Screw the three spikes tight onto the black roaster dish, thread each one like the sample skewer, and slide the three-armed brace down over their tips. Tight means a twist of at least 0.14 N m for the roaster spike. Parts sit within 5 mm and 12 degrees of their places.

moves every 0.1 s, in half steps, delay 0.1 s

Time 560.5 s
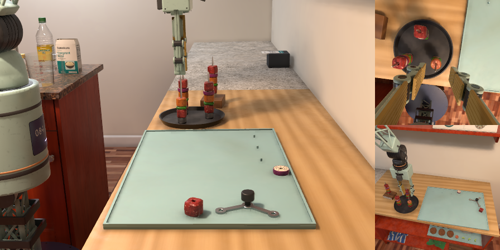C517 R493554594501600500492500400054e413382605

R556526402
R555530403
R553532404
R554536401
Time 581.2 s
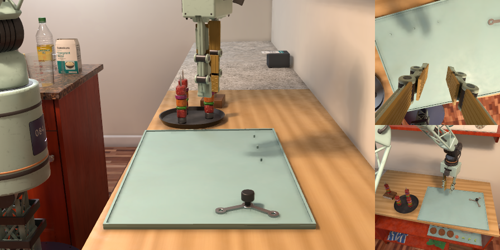C517 R512557515499600502458502409042e430401564

R523546395495512498500
R523546395496512497500
R524548396496512497500
R526548395496512497500
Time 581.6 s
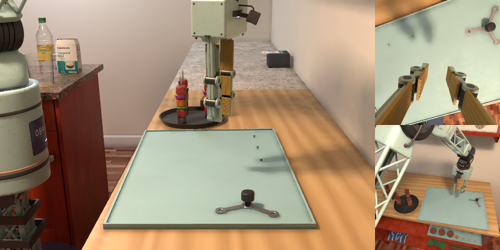C517 R517565494499600502450501413042e437413550

R524548396495512498500
R525548394495512498500
R523548395496512497500
R524548396496510497500
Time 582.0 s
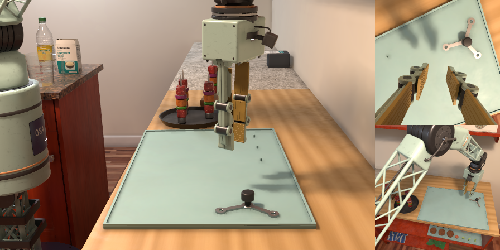C517 R522574472499600502443501418042e443428536

R523546399495510496500
R520538419495510496500
R513528439
R508516468495504498500
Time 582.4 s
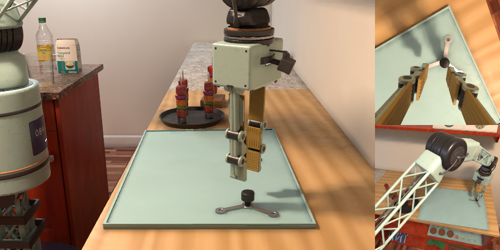C517 R526582454499600502437501422042e447445524

hold
hold
hold
R497514495
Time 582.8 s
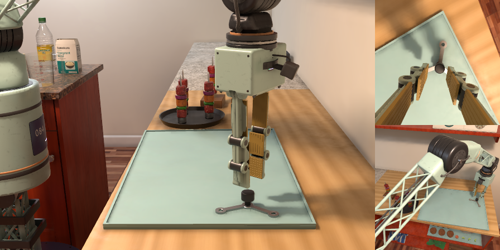C517 R527584451500600500436500423042e448448522

R495526491
R496538493
R498540496
R500538500
